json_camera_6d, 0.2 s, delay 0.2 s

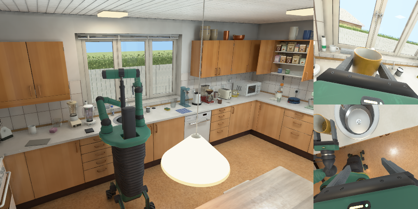R -253 -145 2644, 0 95 30, 89 -14 43, 110. L -510 -33 2803, -29 -16 94, 96 -9 28, 78. Base. Camera 1161, -1 -95 -30
{"right": {"position": [-0.253, -0.145, 2.644], "rotation": [-0.457, -0.268, 0.848, 0.890, -0.141, 0.434], "gripper": 0.110}, "left": {"position": [-0.510, -0.033, 2.803], "rotation": [-0.044, -0.983, -0.177, 0.957, -0.092, 0.276], "gripper": 0.078}, "base": [0.000, 0.000, 0.000]}

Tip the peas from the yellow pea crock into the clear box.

{"right": {"position": [-0.253, -0.145, 2.644], "rotation": [-0.456, -0.268, 0.848, 0.890, -0.141, 0.434], "gripper": 0.110}, "left": {"position": [-0.510, -0.033, 2.802], "rotation": [-0.044, -0.983, -0.178, 0.957, -0.092, 0.275], "gripper": 0.066}, "base": [0.042, 0.116, 0.003]}
